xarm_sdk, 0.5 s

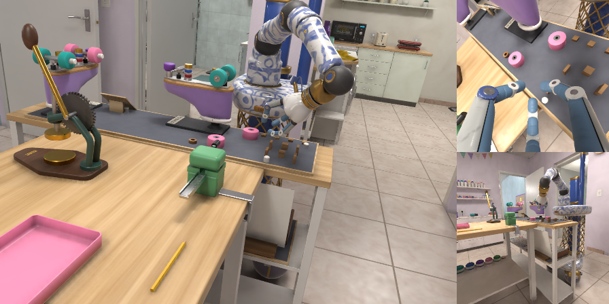R 523 119 910, -34 -65 -68, -21 76 -62, 29, tips 0 -23 146, 19 11 146, -19 11 146. Base. Camera 1567 248 1246, -90 -22 -39, -27 96 10
arm.set_servo_cartesian([522.9, 118.8, 909.7, -137.9, -22.9, 175.8])
arm.set_gripper_position(173)
arm.move_thumb(0.0, -23.0, 146.3)
arm.move_index(19.3, 11.3, 146.2)
arm.move_middle(-19.3, 10.9, 146.5)
base.move(0.0, 0.0, 0.0)

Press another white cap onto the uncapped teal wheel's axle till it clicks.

arm.set_servo_cartesian([539.2, 162.1, 859.5, -135.3, -1.1, 163.0])
arm.set_gripper_position(185)
arm.move_thumb(0.0, -23.6, 146.4)
arm.move_index(20.3, 12.0, 146.5)
arm.move_middle(-20.7, 11.7, 146.6)
